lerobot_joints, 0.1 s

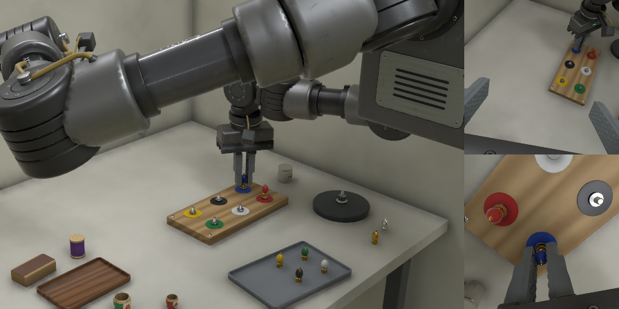R joints 29 -6 -12 63 5 -92 42, 580 -151 44, 0 -1 -100, 55 84 -1, 12. L joints 57 49 -60 94 -50 8 -133, 589 199 279, 28 -74 -61, -96 -26 -11, 110. Torso joints 882. Base. Camera -351 988 771, 59 -69 -42, -75 -66 3
{"right_j1.pos": 28.6, "right_j2.pos": -5.9, "right_j3.pos": -12.1, "right_j4.pos": 63.0, "right_j5.pos": 4.6, "right_j6.pos": -92.2, "right_j7.pos": 42.0, "right_grip.pos": 11, "left_j1.pos": 56.6, "left_j2.pos": 48.6, "left_j3.pos": -60.5, "left_j4.pos": 93.8, "left_j5.pos": -50.3, "left_j6.pos": 8.0, "left_j7.pos": -132.7, "left_grip.pos": 100, "t1.pos": 881.7, "forward.pos": 0.0, "left.pos": 0.0, "turn_left.pos": 0.0}

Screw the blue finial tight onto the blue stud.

{"right_j1.pos": 29.1, "right_j2.pos": -7.0, "right_j3.pos": -13.6, "right_j4.pos": 61.6, "right_j5.pos": 19.0, "right_j6.pos": -91.7, "right_j7.pos": 59.0, "right_grip.pos": 7, "left_j1.pos": 56.6, "left_j2.pos": 48.5, "left_j3.pos": -60.5, "left_j4.pos": 93.7, "left_j5.pos": -50.3, "left_j6.pos": 8.0, "left_j7.pos": -132.7, "left_grip.pos": 100, "t1.pos": 881.7, "forward.pos": -0.1, "left.pos": -0.1, "turn_left.pos": 0.0}
